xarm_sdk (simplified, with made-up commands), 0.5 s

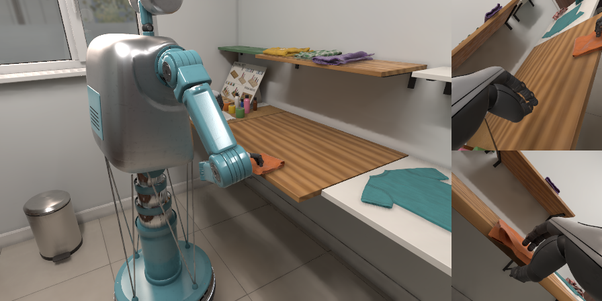R 360 -211 782, 70 -8 -71, 71 -3 71, 46, tips 15 16 125, 21 77 125, 4 77 125. L 431 159 924, 20 -17 -97, -74 62 -26, 0, tips 13 -46 120, 25 -48 124, 3 -50 127. Base. Camera -304 -981 1328, 51 75 -41, 82 -57 -2
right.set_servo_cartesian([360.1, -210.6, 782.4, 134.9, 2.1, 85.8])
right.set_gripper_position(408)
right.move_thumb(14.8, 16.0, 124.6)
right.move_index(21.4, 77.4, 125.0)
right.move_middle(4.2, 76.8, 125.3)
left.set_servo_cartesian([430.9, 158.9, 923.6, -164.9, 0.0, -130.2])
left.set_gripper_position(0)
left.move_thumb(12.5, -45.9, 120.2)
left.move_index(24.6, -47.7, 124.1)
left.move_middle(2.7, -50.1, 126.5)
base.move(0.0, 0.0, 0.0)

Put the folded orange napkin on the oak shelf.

right.set_servo_cartesian([366.5, -210.6, 786.3, 135.0, 2.1, 85.8])
right.set_gripper_position(85)
right.move_thumb(15.4, 35.3, 122.6)
right.move_index(20.9, 60.7, 124.1)
right.move_middle(4.2, 62.5, 124.4)
left.move_thumb(9.2, -44.3, 121.3)
left.move_index(23.9, -47.0, 124.3)
left.move_middle(2.8, -50.0, 126.5)
base.move(-0.1, 0.0, 0.0)
